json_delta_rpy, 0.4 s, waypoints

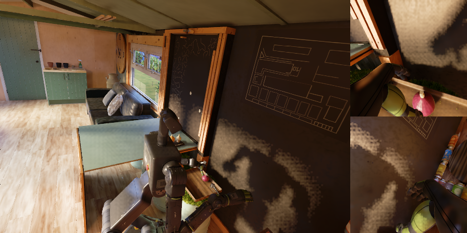R 488 -282 930, 77 7 -63, 63 -19 75, 70, tips 15 4 124, 21 89 125, 4 90 125, -12 90 122, -28 92 108. L 548 266 700, 46 -16 -87, -59 -79 -17, 85, tips 15 4 124, 24 -97 125, 6 -97 126, -10 -40 66, -22 -39 59. Base. Camera -279 -902 1761, 35 86 -37, 94 -33 11

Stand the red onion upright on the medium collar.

{"right": {"position": {"x": 0.2, "y": -0.2, "z": -0.1}, "thumb": {"thumb_x": 0.0, "thumb_y": -0.5, "thumb_z": 0.1}, "index": {"index_x": 0.0, "index_y": 0.2, "index_z": 0.0}, "middle": {"middle_x": 0.0, "middle_y": -0.6, "middle_z": 0.7}, "ring": {"ring_x": 0.0, "ring_y": -0.2, "ring_z": 0.0}, "little": {"little_x": 0.1, "little_y": -0.3, "little_z": 0.4}}, "left": {"position": {"x": 21.6, "y": -17.3, "z": -73.6}, "thumb": {"thumb_x": 0.0, "thumb_y": -0.3, "thumb_z": -0.1}, "index": {"index_x": 0.1, "index_y": -0.1, "index_z": 0.0}, "middle": {"middle_x": 0.0, "middle_y": -0.2, "middle_z": 0.0}, "ring": {"ring_x": 0.0, "ring_y": -0.1, "ring_z": -0.2}, "little": {"little_x": 0.2, "little_y": -0.1, "little_z": 0.0}}}
